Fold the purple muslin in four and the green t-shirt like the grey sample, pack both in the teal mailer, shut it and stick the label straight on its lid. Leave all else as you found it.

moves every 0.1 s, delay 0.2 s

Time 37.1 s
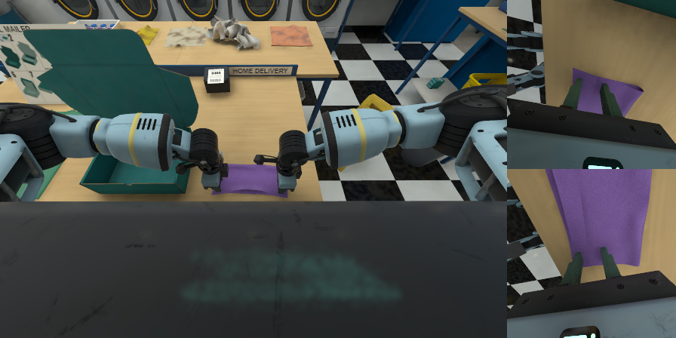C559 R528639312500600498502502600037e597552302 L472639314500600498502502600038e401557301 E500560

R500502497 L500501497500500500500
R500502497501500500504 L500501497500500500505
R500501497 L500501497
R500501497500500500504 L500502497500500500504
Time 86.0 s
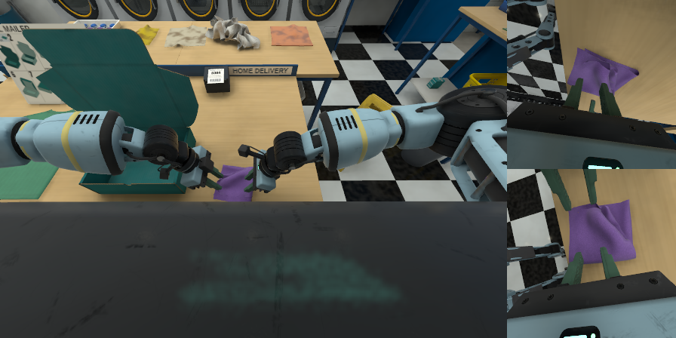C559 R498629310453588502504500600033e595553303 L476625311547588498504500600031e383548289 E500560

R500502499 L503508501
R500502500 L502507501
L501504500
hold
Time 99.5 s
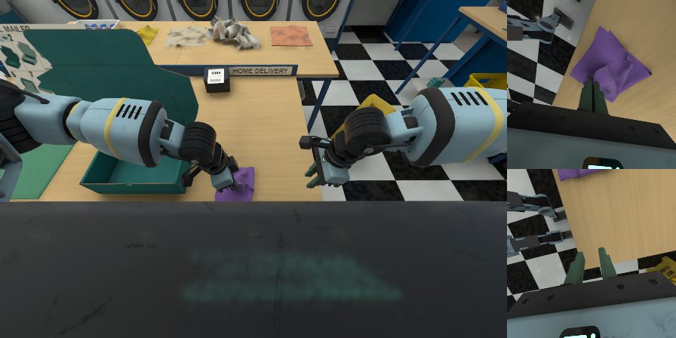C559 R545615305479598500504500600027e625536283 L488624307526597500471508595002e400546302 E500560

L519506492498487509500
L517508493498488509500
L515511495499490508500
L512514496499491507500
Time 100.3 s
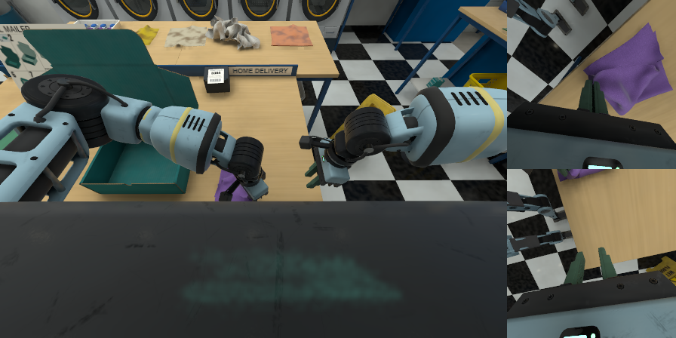C559 R545615305479598500504500600027e625536283 L501632302504600500442502582002e426551310 E500560

L501506500
L501502500
hold
hold
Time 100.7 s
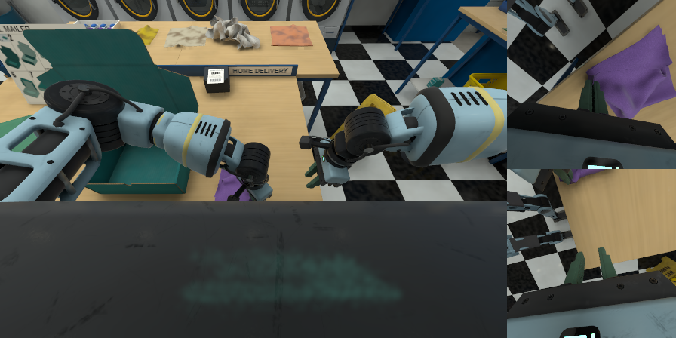C559 R545615305479598501504500600027e625536283 L502636302500600500439500579002e431554310 E500560

L500500500500500500510
hold
hold
hold
hold
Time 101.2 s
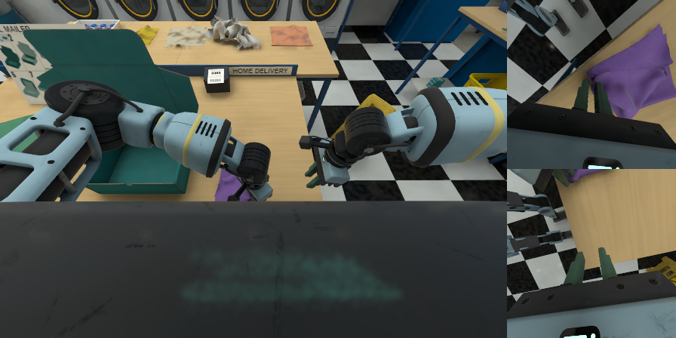C559 R545615305479598500504500600027e625536283 L502636302500600500439500579012e431554310 E500560

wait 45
L500500500500500500511
hold
hold
hold
L500500500500500500512
L500499500
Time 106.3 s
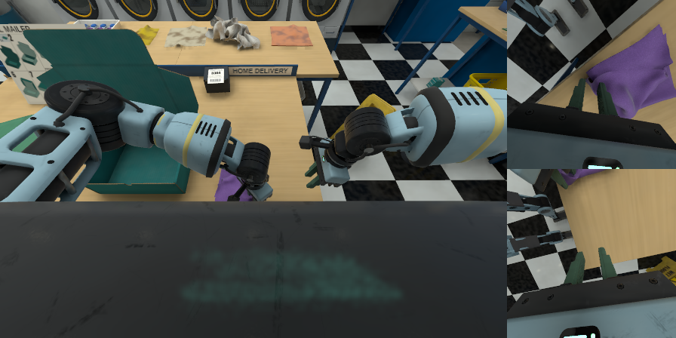C559 R545615305479598500504500600027e625536283 L502636302500600500439500579023e431554310 E500560

Le502495501
L500495500500502500500
L499491500500505500500
L499486501500506500500
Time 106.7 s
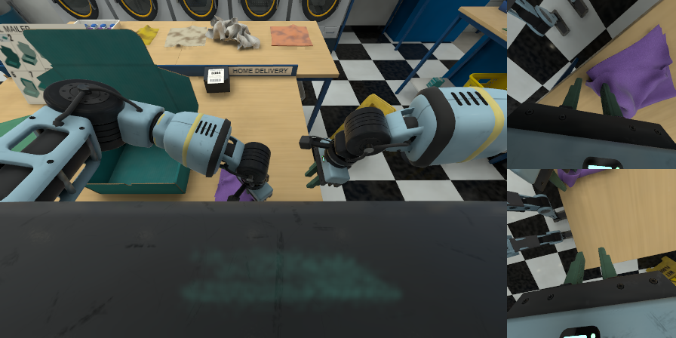C559 R545615305479598500504500600027e625536283 L502635302500600500439500579035e431553310 E500560

L499484502500506500500
L499485502500506500500
L498489502500507500500
L498494502500512501500
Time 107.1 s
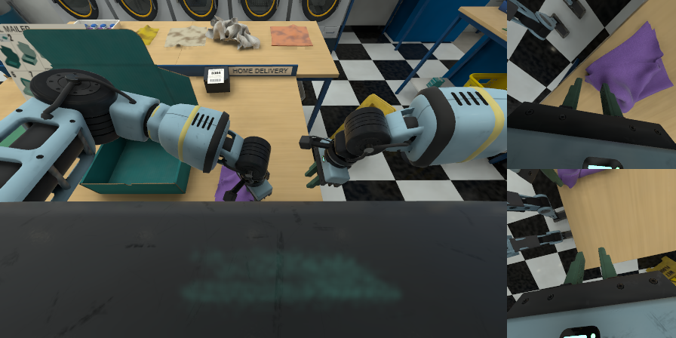C559 R545615305479598501504500600027e625536283 L502630302500600500445500584035e430549310 E500560

L497498502500517501500
L496500503500519500500
L495500503499519500500
L494500504499519500500
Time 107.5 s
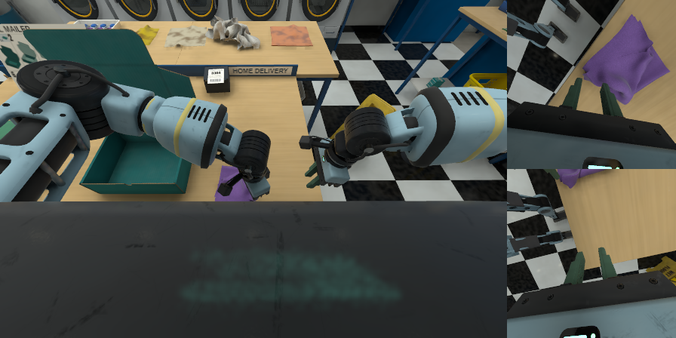C559 R545615305479598500504500600027e625536283 L501627303500600500461500592035e430546310 E500560

L494500505500519500497
L493500505500519500497
L492500505500519500500
L491500506500519500500
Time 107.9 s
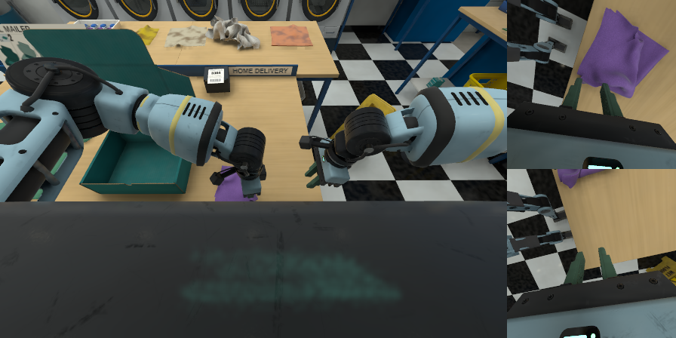C559 R545615305479598500504500600027e625536283 L498627305500600500492500600032e427545310 E500560

L490500507500519500500
L489501507500519500500
L488501507500519500500e491494499
L488500508500519500500e491493498
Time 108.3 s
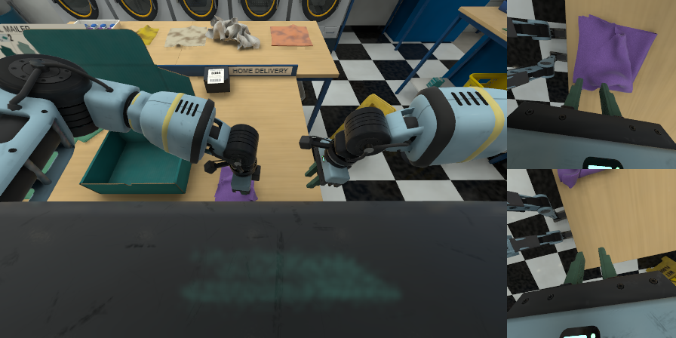C559 R545615305479598501504500600027e625536283 L495627307500600500518500598032e424544310 E500560

L487500508500519500500
L487500509500519500500
L486501509499519500497
L485500510500519500500
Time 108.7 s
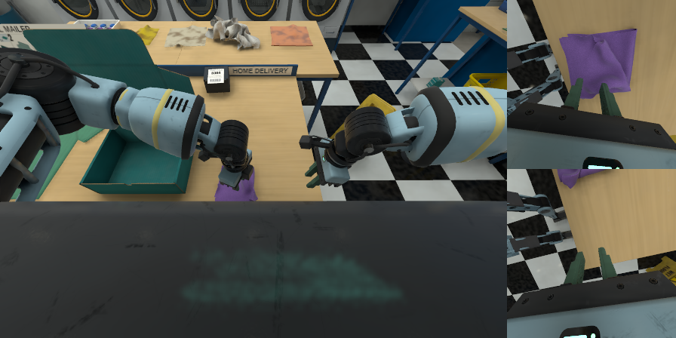C559 R545615306479598501504500600027e625536283 L489627311500600500549500587032e418542309 E500560

L485500509500518500497
L490500505500511501500
L497500502500503501497
L501500500500500500500
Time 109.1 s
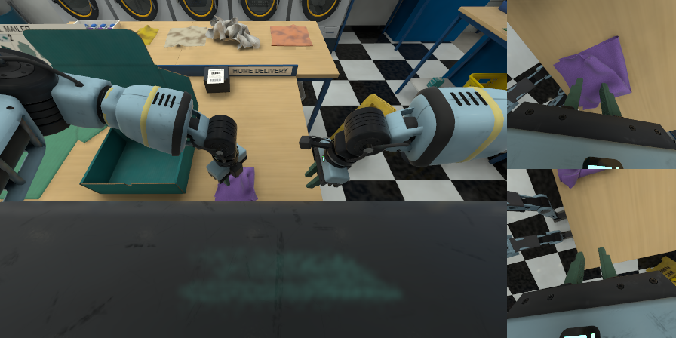C559 R545615306479598500504500600027e625536283 L483627315500600500570500571032e414541307 E500560

L501500500
hold
hold
L498503499500497500500
L497507497500494500500
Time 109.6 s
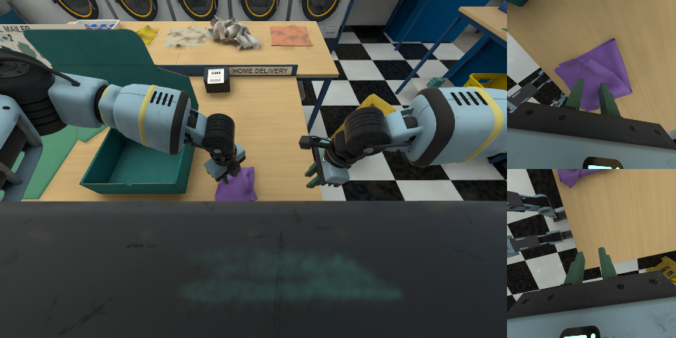C559 R545615306479598500504500600027e625536283 L483627315500600500571500571029e414541307 E500560

L497511496500490500500
L497513496500488500500
L498515497500490500500
L499515499500494500500
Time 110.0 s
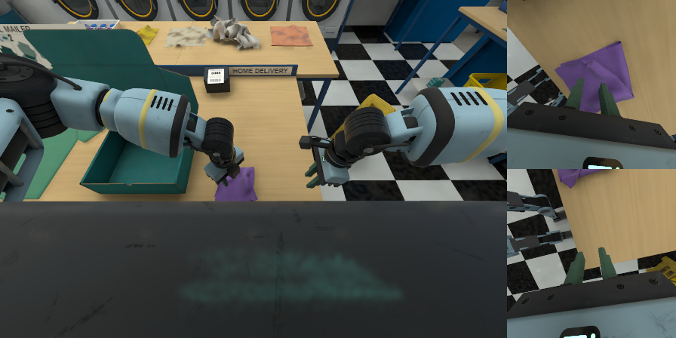C559 R545615306479598501504500600027e625536283 L482631314500600500562500578029e413544307 E500560

L500513499
L500510499
L500506500e502501501
L500502500e502498501
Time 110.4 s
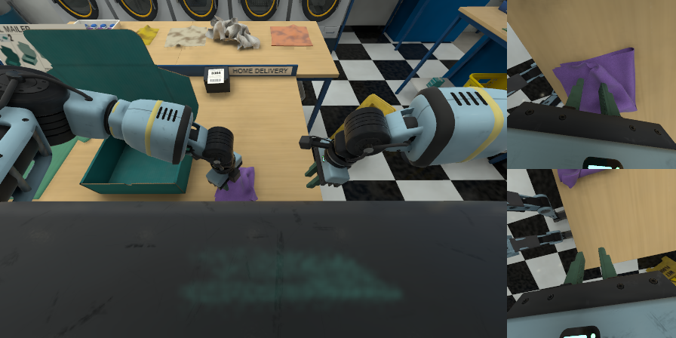C559 R545615306479598500504500600027e625536283 L481636314500600500556500583029e413547307 E500560

hold
hold
hold
L500501500
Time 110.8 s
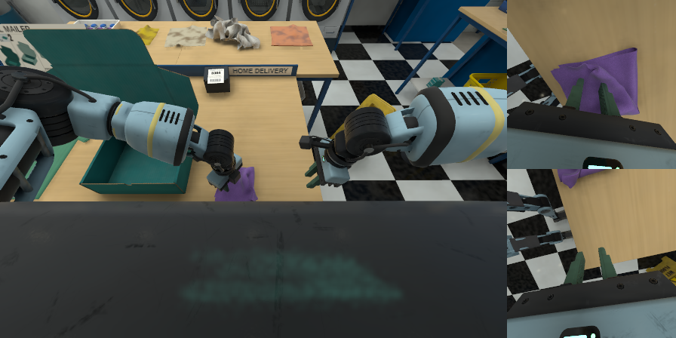C559 R545615306479598501504500600027e625536283 L481637313500600500556500583029e414547307 E500560

L500502500
L500502500
L500502500
L500502500
L500502500500500500494
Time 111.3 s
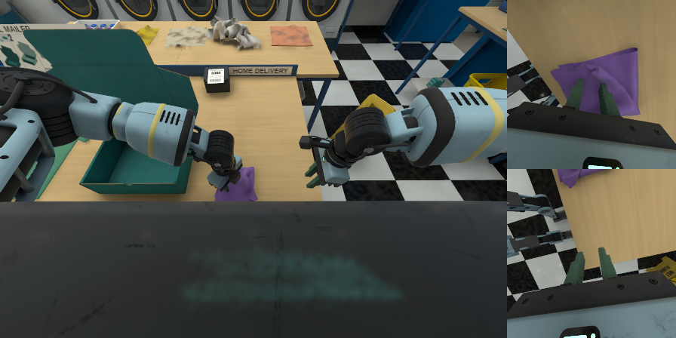C559 R545615306479598500504500600027e625536283 L481638313500600500556500583029e414547307 E500560

L500502499
L499501498500500500490
L498501498500500500496
L498502498500500500497
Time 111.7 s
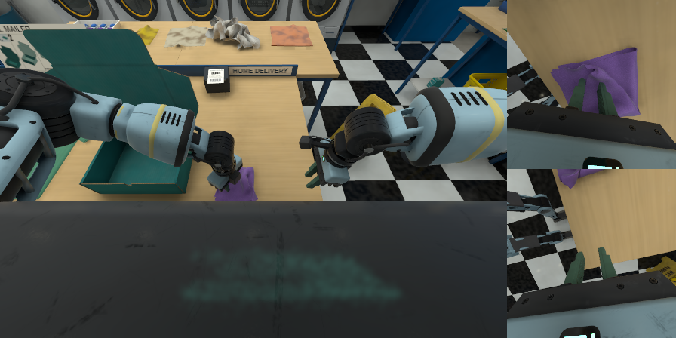C559 R545615306479598501504500600027e625536283 L481639313500600500556500583023e414548307 E500560

L498502498
L498502498500500500496
L498502498
L498502497499500501496
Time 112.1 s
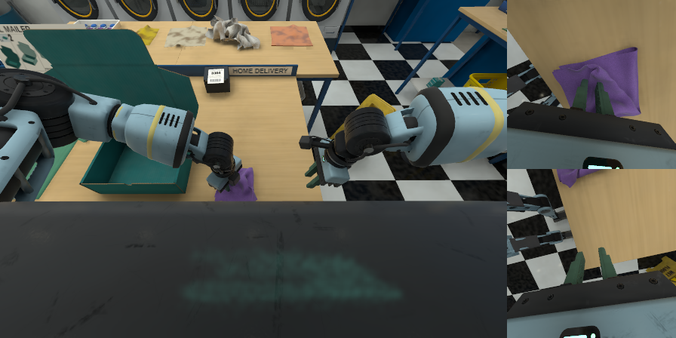C559 R545615306479598500504500600027e625536283 L481639313500600500556500583015e413548307 E500560

L497501497
L497502497500500500496
hold
L498502497
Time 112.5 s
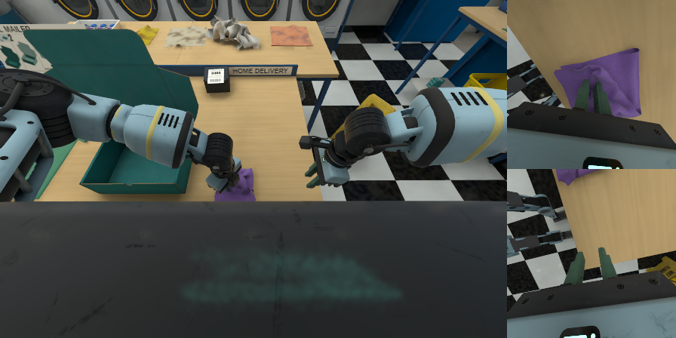C559 R545615305479598500504500600027e625536283 L480639312500600500556500583010e413548307 E500560

L498502497
hold
hold
hold
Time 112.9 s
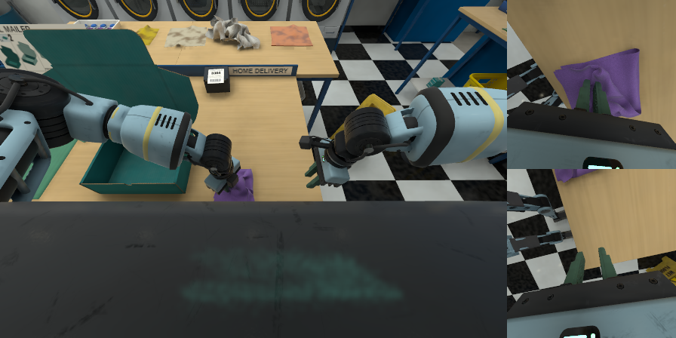C559 R545615306479598500504500600027e625536283 L480638311500600501556499583008e412547307 E500560

hold
L499500500499501501500
L499497502499503501500
L499494504499504500500
L500490505500505500495
L500488505500506500500
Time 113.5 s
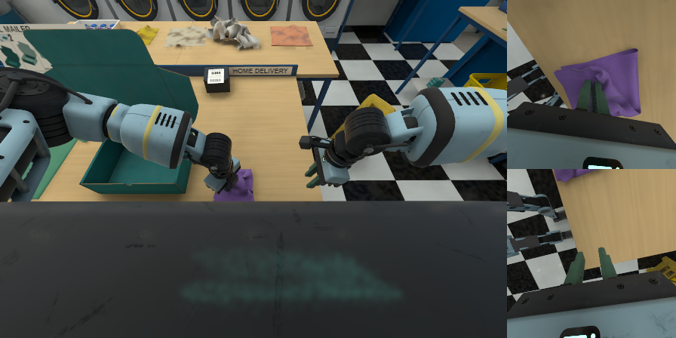C559 R545615305479598500504500600027e625536283 L480638311500600500558500582003e412547307 E500560

L500489505500506500500
L500491505500505500500
L500493504499504500500
hold
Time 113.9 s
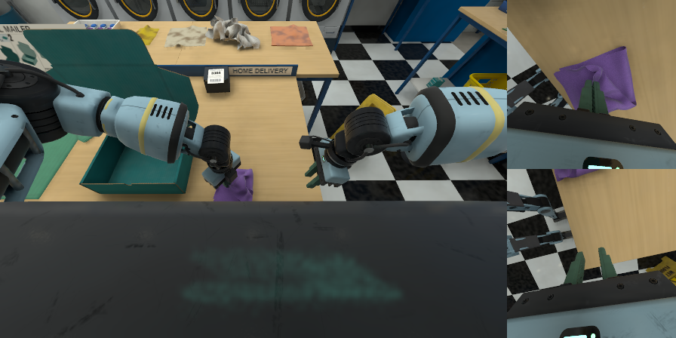C559 R545615306479598501504500600027e625536283 L480633313500600500564500577002e412544307 E500560

hold
hold
hold
hold
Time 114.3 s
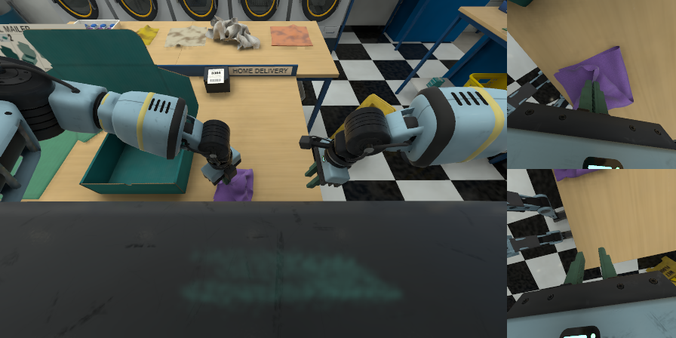C559 R545615306479598501504500600027e625536283 L480631314500600499567501574002e411543307 E500560

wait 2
L499499502500502500500
L498497503500504500500
L498496504501505500500
L498497504501506500500
L497497505500506500500
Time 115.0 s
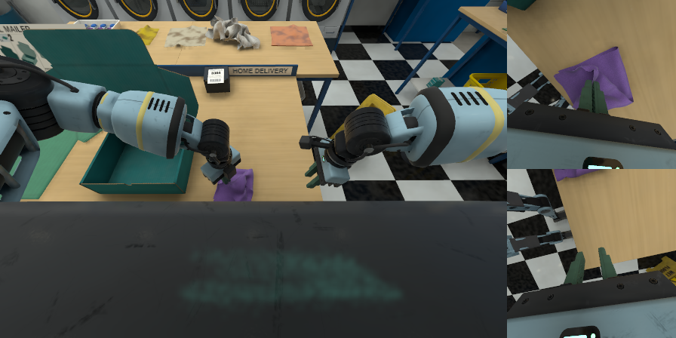C559 R545615306479598501504500600027e625536283 L479630315500600499570501572002e411542306 E500560

L497497506500507500500
L497497506500508500500
L497497506500508500500
L497497507500509500500
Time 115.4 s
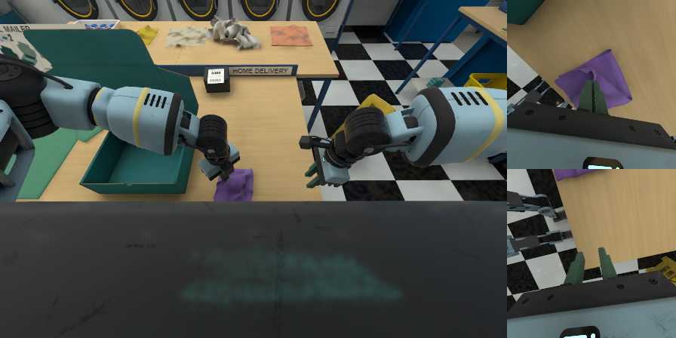C559 R545615306479598501504500600027e625536283 L478629317500600500575500566002e410541306 E500560

L497497508500510500500
L497497509500511500500
L497498510500511500500
L498499511500512500500
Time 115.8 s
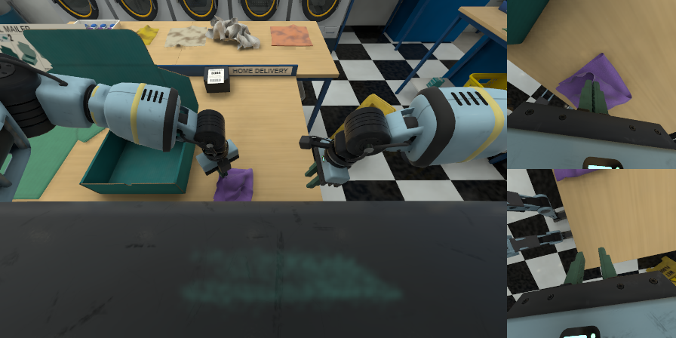C559 R545615306479598501504500600027e625536283 L477628320500600500584500555002e409540306 E500560

L499500511500513500500
L500501513500514500500
L500502515501514500500
L500504516501514500500
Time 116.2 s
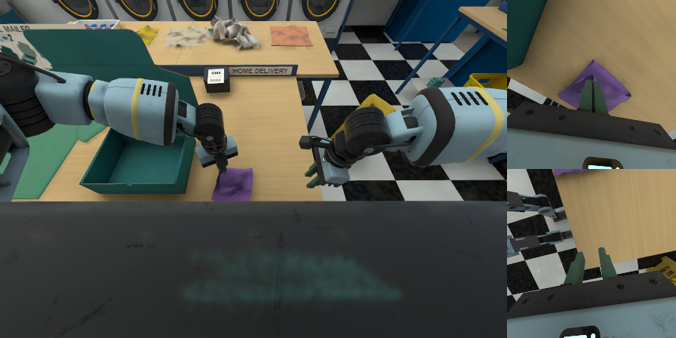C559 R545615306479598501504500600027e625536283 L476627325500600500592500539002e409540306 E500560

L500506516500514500500e507501503
L501506515500514500500
L500506513500514500500
L500506509500513500500
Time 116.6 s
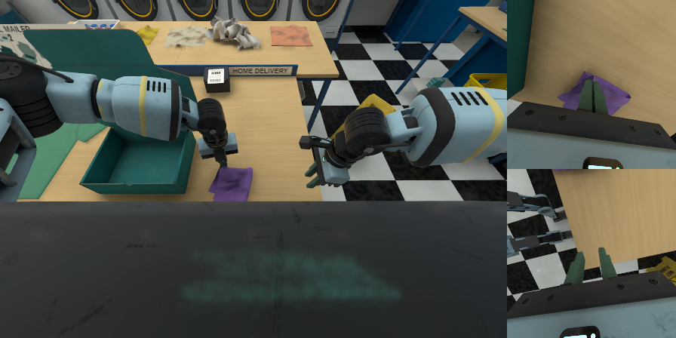C559 R545615305479598501504500600027e625536283 L476629331500600501598500518002e412541307 E500560

L500506505500512500500
L500505501500508500500
L499505498500504500500
L499504496
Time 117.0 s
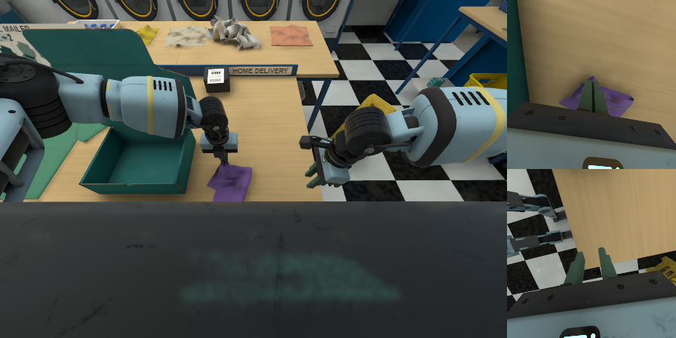C559 R545615305479598501504500600027e626536283 L476631335500600501600500499002e414542307 E500560

L499503495500501500500
L499503495
L499503494500502500500
L500503493
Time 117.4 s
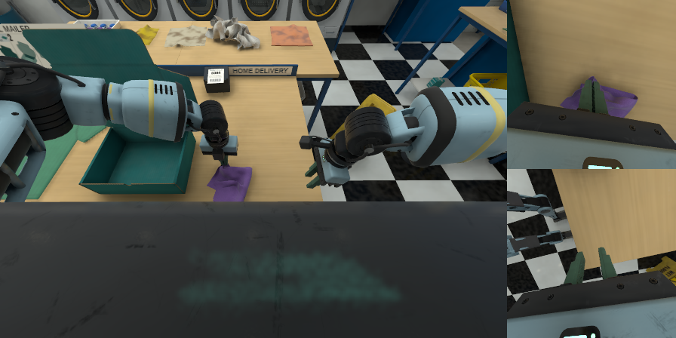C559 R545615305479598501504500600027e626536283 L476633334500600501600500495002e413543307 E500560

L500503493
L500502493500501500500
L500502493
L499502493
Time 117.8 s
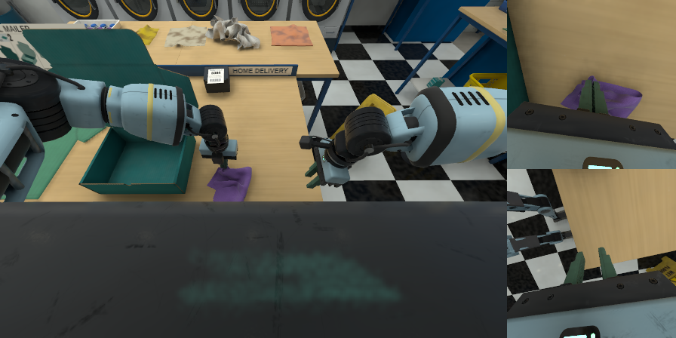C559 R545615305479598500504500600027e626536283 L476634331500600501600500493002e412544307 E500560

L499502494
L500501496
hold
hold
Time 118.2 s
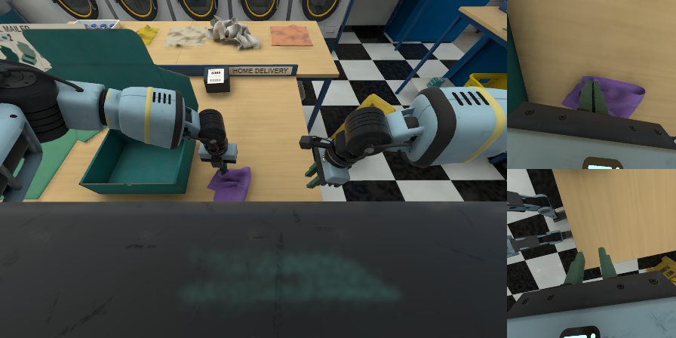C559 R545615305479598500504500600027e626536283 L475635328500600501600500492002e411544306 E500560

L500500500500501500500
hold
hold
R500500500501496499500 L499500500500500500510
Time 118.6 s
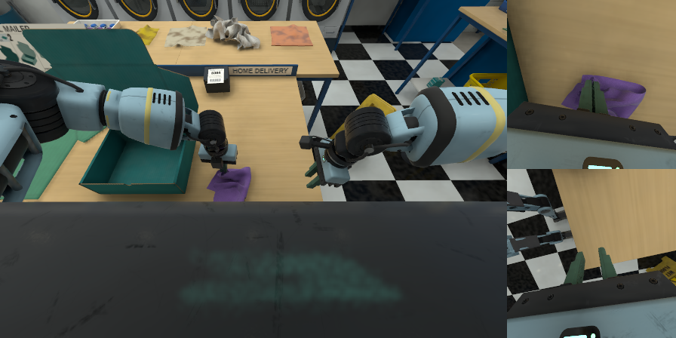C559 R545615305479598500504500600027e626536283 L475635328500600501600500491002e411544306 E500560

R500500500502493498500e497495503 L499500501500500500522
R499499500502491498500
R498499500501491499500 L499499500499500500508
R497500500501491499500 L499498499499499500500
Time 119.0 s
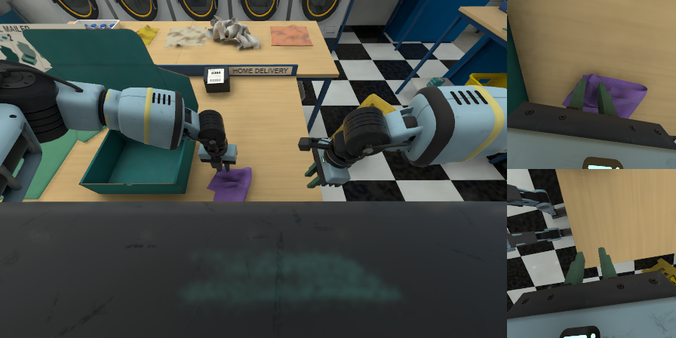C559 R545614305481598501495498600027e624535284 L475635328500600501600500491024e411544306 E500560

R496500500502491498500 L499496500500497500500
R496500500502491498500 L499490499500495500500
R496500500502491499500 L498482499500494500500
R495500500502491499500 L498475499500494500500
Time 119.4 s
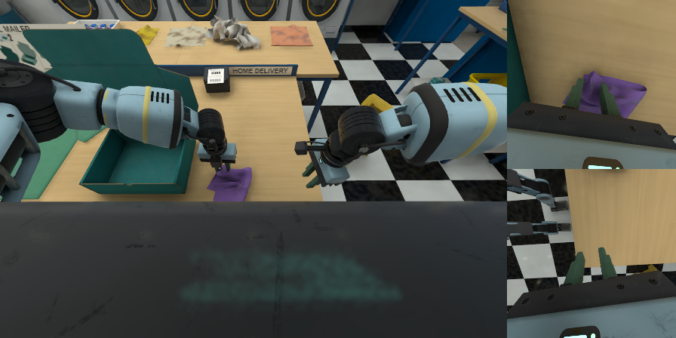C559 R543614305483599500481496598027e622534286 L475633328500600500600500495030e410543306 E500560

R495500500501491498500 L499472498500494501500
R495500500501491498500 L498469497500494501500
R494500500502491499500 L498469497500494500500e494480496
R492500500502489499500 L498472497499494500500e494481496
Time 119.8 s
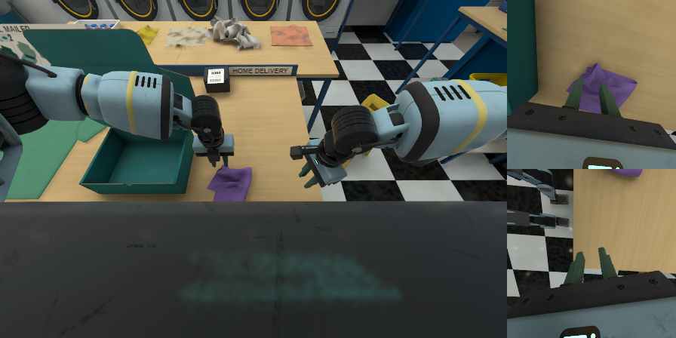C559 R542614306485599500469495595027e620534288 L474623327500600500600500503030e408538305 E500560

R491501500501486498500 L497476497499493500500
R489501500501484498500e485495511 L495482496500491500500
R485500501501484498500 L493487495500489500500
R482501501501484498500 L487491492500488500500
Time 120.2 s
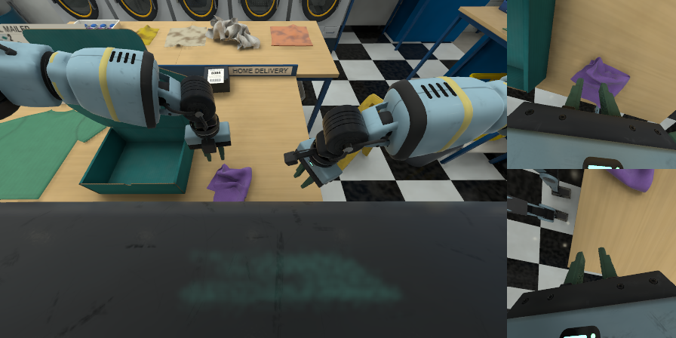C559 R537615306488599500449494586027e614533292 L472610326500600500599500516030e404529303 E500560

R479502500501483499500 L481492490500486500500
R476501501502483499500 L474492488500485500500
R474501501502483498500 L469492486500486500500
R472502502501483498500 L463492483500486500500
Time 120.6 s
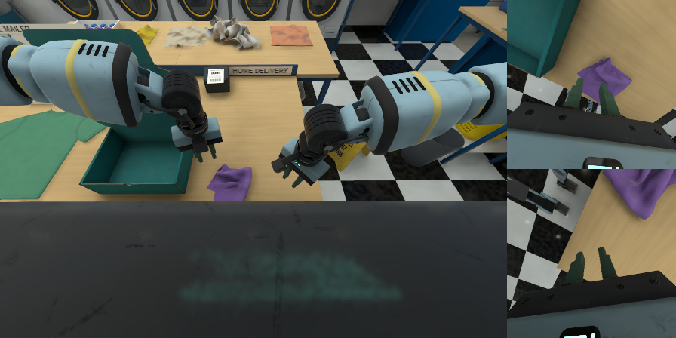C559 R530615306490599499432494573027e607532297 L466607322500600500594500533030e399527300 E500560

R470502502501483499500 L460493482500485500500e464495470
R469503501501483499500 L458494481499485500500
R469503501502483498500e464499511 L457494480499486500497
R468503502502483498500e463499509 L455495480500486501500
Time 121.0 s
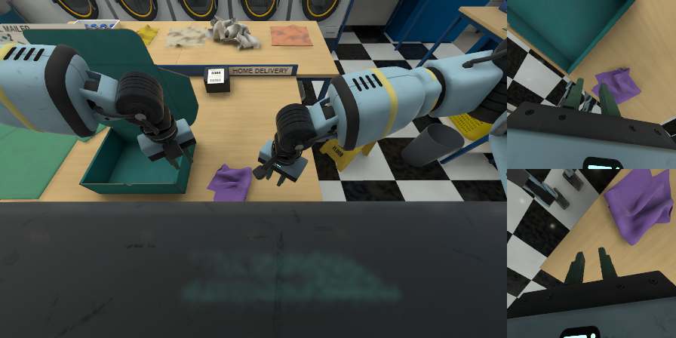C559 R518616307493600498415495553027e595533303 L450604315500600500585499553030e384526289 E500560

R468502502501483498500e464502508 L455494481500485501500
R469503502501483499500e466504506 L457495481499485500500
R470504502501483499500 L460496481499486500500
R470503503502483499500 L463496484500486501500
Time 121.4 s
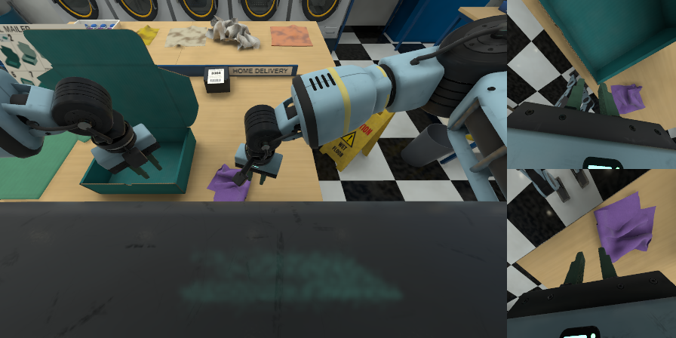C559 R504617308497600498404497529027e579533308 L431601307500600500571500570027e369527271 E500560

R471505502502484498500 L466498485500485501500
R473504502501484499500 L472498488500485500500
R475504502501485499500 L478498490500486500500
R477505502501488499500 L485499494500487501500
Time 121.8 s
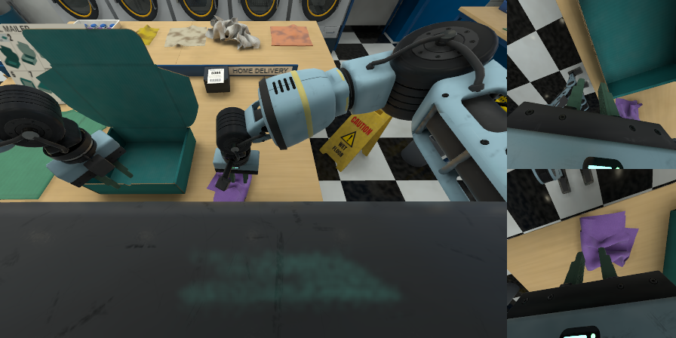C559 R491619310499600500400499504027e564536309 L415600300500600500554500584027e359534252 E500560

R478506502501490500500 L492499497500488501500
R478507502500491501500
R478509501500491501500 L500500500500498500500
R478510501500492500500
